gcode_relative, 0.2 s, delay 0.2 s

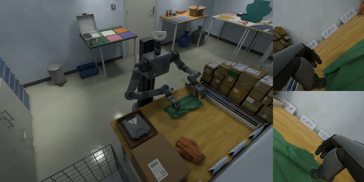R 501 -79 62, 42 1 -91, 91 0 42, 40, tips 17 19 123, 26 75 125, 6 75 125, -15 75 121. L 516 240 60, 42 0 -91, -91 1 -42, 40, tips 17 -19 123, 26 -74 125, 6 -75 124, -15 -75 121. Base. Camera 1049 -859 1103, -63 38 -68, 52 85 0

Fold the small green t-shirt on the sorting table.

T1 G91 G1 X1.5 Y-8.0 Z19.2 A-1.1 B3.9 C4.6 S39.9
T2 G91 G1 X-5.6 Y-4.6 Z19.2 A0.4 B3.9 C0.1 S39.5
